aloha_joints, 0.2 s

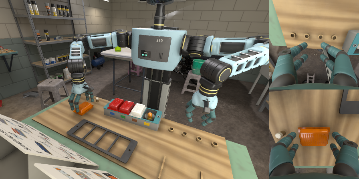R joints 80 59 -94 103 -98 79 -135, 465 -267 52, 0 -1 -100, 100 0 0, 93, tips 19 -55 131, 19 55 132, -19 54 131, -19 -55 132. L joints 117 73 -125 119 -83 84 -45, 382 307 119, -12 0 -99, 5 -100 0, 33, tips 19 25 131, 19 -25 131, -19 -25 131, -19 25 131. Torso joints 726. Base. Camera 878 236 464, -81 -37 -47, -43 90 4
[2.040, 1.276, -2.174, 2.076, -1.445, 1.459, -0.777, 0.30, 0.019, 0.025, 0.131, 0.019, -0.025, 0.131, -0.019, -0.025, 0.131, -0.019, 0.025, 0.131, 1.394, 1.032, -1.634, 1.802, -1.714, 1.386, -2.358, 0.83, 0.019, -0.055, 0.131, 0.019, 0.055, 0.132, -0.019, 0.054, 0.131, -0.019, -0.055, 0.132, 0.726, 0.000, 0.000, 0.000]

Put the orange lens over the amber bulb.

[2.039, 1.276, -2.174, 2.077, -1.446, 1.458, -0.777, 0.30, 0.019, 0.025, 0.131, 0.019, -0.025, 0.131, -0.019, -0.025, 0.131, -0.019, 0.025, 0.131, 1.380, 1.022, -1.661, 1.789, -1.733, 1.347, -2.355, 0.84, 0.019, -0.055, 0.131, 0.019, 0.055, 0.131, -0.019, 0.055, 0.131, -0.019, -0.055, 0.132, 0.727, 0.000, 0.000, 0.000]
